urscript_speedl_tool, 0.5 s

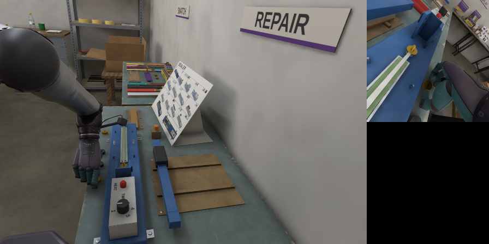R -235 510 537, 0 100 0, 23 0 -97, 19, tips 17 23 106, 17 71 107, 6 43 74, -10 40 66, -22 39 59. Base. Camera 511, 4 45 89, 100 -8 0

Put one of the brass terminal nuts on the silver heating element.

speedl(in_tool([0.000, 0.000, 0.000, 0.00, 0.00, 0.00]), a=5)
rq_move(224)
set_thumb([0.000, 0.008, 0.000])
set_index([0.000, -0.014, 0.000])
set_middle([0.000, 0.000, 0.000])
set_ring([0.000, 0.000, 0.000])
set_little([0.000, 0.000, 0.000])
set_base([0.000, 0.000, 0.000])
